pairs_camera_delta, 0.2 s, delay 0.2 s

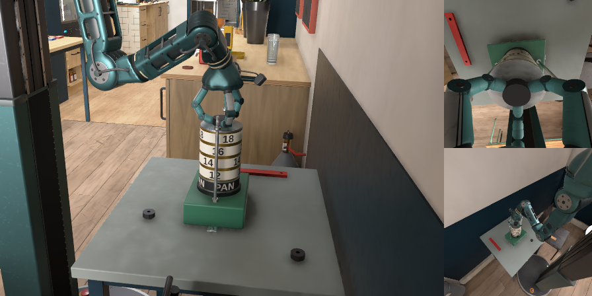R -3 -58 1063, -3 93 36, -66 25 -71, 38, tips 0 -30 136, 23 13 136, -23 13 136. Base. Camera 561, 4 -93 -36

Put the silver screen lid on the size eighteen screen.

position x=+0 y=+0 z=+0 rotation rx=+0.0 ry=+0.0 rz=+0.0 grip=+7 thumb thumb_x=+0 thumb_y=-3 thumb_z=+0 index index_x=+3 index_y=+2 index_z=+0 middle middle_x=-3 middle_y=+2 middle_z=+0 | base forward=+0 left=+0 turn_left=+0.0
